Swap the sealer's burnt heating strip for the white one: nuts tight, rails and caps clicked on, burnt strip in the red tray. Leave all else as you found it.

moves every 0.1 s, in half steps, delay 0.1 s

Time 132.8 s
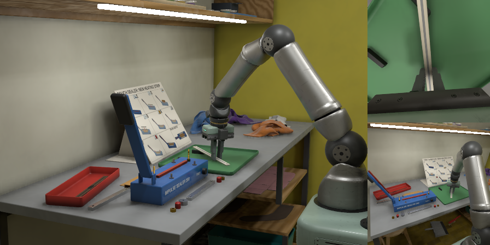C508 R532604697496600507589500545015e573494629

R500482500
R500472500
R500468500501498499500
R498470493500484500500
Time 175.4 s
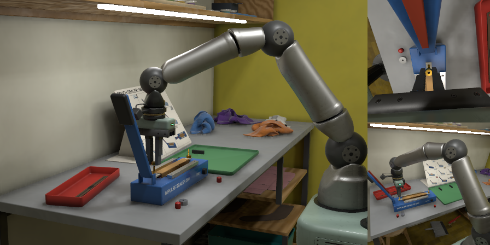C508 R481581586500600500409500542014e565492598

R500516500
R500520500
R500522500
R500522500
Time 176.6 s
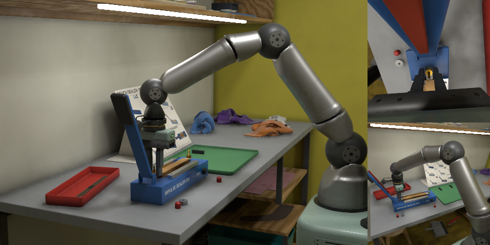C508 R480588586500600500409500542032e563494598

hold
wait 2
R500490500
R500476500
R500462500
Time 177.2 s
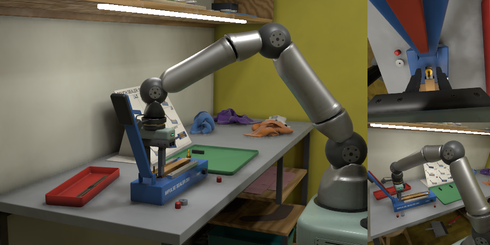C508 R480587586500600500409500542033e563494598

R504458498
R524466489
R544484478
R559510470500498500500
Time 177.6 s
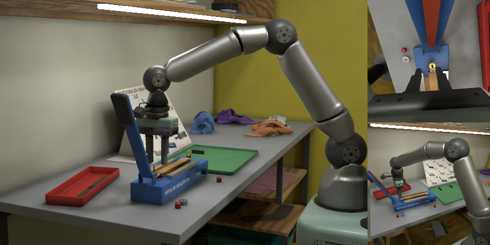C508 R484579585500600500409500542033e567491598

R565532467
R561550471
R551560476
R533558484
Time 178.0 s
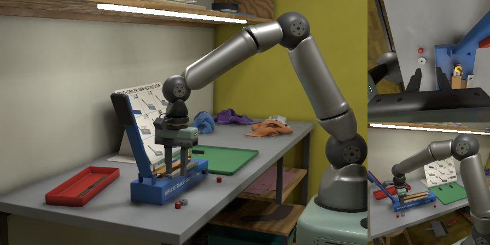C508 R497587578500600500409500541033e575486596

R519550491
R507534495
R501516499
hold
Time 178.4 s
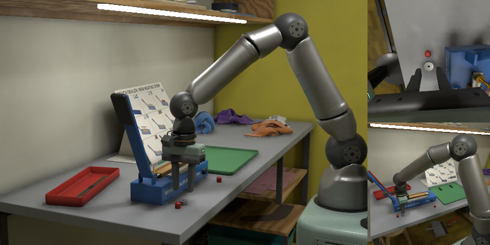C508 R501597576500600500409500541033e574487595

hold
hold
R500516500
R500532500
R500536500e484510491
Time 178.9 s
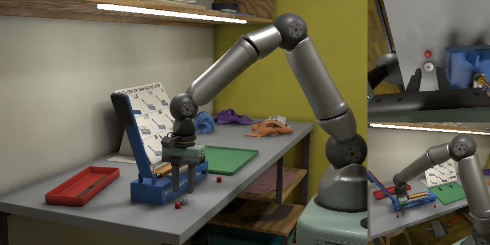C508 R501598576500600500409500541033e573488595

R500530500
R499520499
R500510500
R500504500
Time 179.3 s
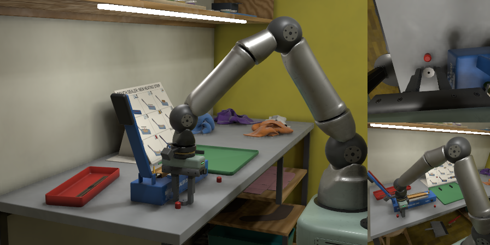C508 R501605576500600500409500541033e570490594

R500502500
hold
R500500500500500500467
R500500500
